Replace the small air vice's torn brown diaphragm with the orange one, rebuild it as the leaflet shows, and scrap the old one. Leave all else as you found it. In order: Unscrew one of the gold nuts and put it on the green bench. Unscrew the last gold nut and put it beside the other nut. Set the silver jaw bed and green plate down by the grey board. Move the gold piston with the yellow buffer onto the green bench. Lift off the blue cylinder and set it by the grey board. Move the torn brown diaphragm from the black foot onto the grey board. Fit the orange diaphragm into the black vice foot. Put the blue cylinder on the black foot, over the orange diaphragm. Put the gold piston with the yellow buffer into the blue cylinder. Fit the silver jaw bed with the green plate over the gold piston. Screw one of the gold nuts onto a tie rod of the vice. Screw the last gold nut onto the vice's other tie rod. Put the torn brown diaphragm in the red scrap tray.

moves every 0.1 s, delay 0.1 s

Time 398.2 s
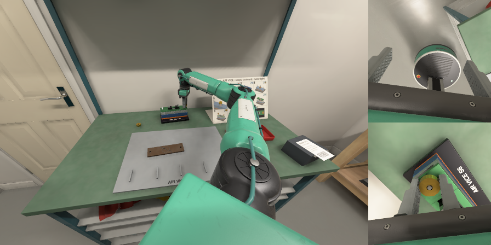C536 R502605444500600500453500412029e565559375 L342548263500600500552500585110e380507179 E442536

R500498499501555499500
R500498499501555499500
R500498499501556500500
R500498499501555499500
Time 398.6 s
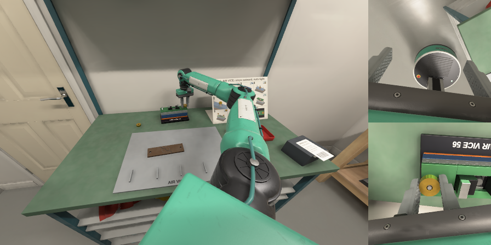C536 R502605444500600499403500475029e565560375 L342549263500600500552500585110e380508179 E442536

R500498499501555499500
R500498499501556499500
R500498499501556499500e497497501 Le501501503
R500498499501555500500 Le499504504
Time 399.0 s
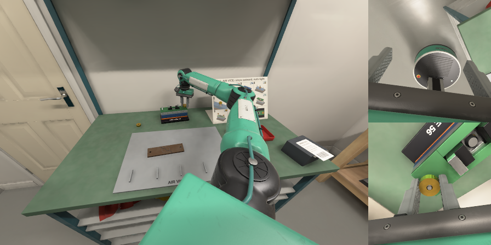C536 R502605444500600500417500556028e565559375 L342549263500600500552500585110e380507179 E442536

R500498499500555500500
R500498499500556500500
R500498499501555500500
R500498499501555500500
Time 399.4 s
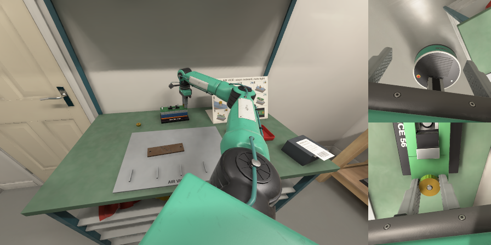C536 R502605444500600500476500597028e565559375 L342548263500600500552500585110e380508179 E442536

R500498499500555500500
R500498499500543500500
R500498499501521500500
hold
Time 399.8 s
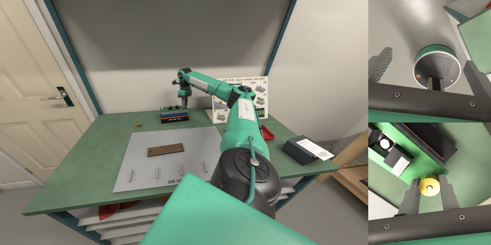C536 R502605444500600500552500585028e565559375 L342548263500600500552500585110e380508179 E442536

hold
R500498499500500500510
R500498499500500500508
hold
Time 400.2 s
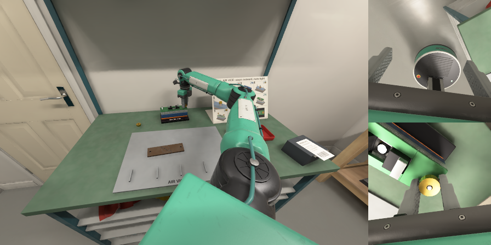C536 R502604444500600499554501584038e565559375 L342548263500600500552500585110e380508179 E442536

hold
R501499498501496500500
R501499498500476500500e497497500
R501499499500456500500
